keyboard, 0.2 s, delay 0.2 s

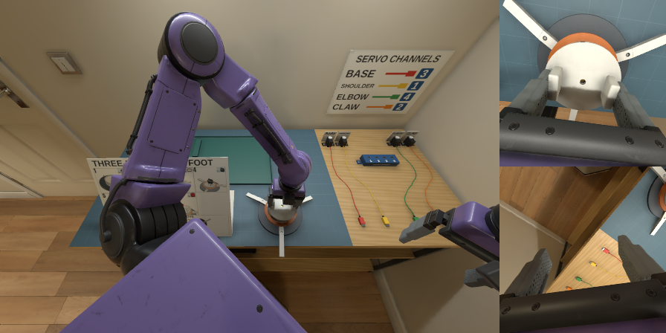R 345 364 79, 0 100 0, -73 0 68, 94. L 117 588 295, -1 100 0, 100 1 -5, 83. Base. Head 43 52. Camera 1480, 0 79 62, 100 0 0

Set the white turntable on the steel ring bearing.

L> f5 x10
